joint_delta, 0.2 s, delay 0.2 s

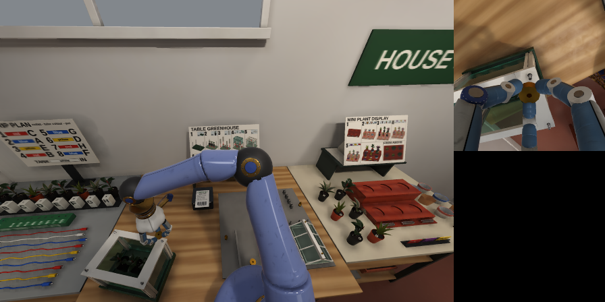R joints -6 42 70 100 -43 69 -118, 329 370 223, 1 0 -100, -90 -44 -1, 20, tips 0 -18 146, 15 9 146, -17 10 147. Torso joints 585. Base. Camera 27 143 806, 81 -8 -58, -9 -100 0

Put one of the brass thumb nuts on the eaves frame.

R494508487514489479512485t500508497i488496494m513493494 B500500500
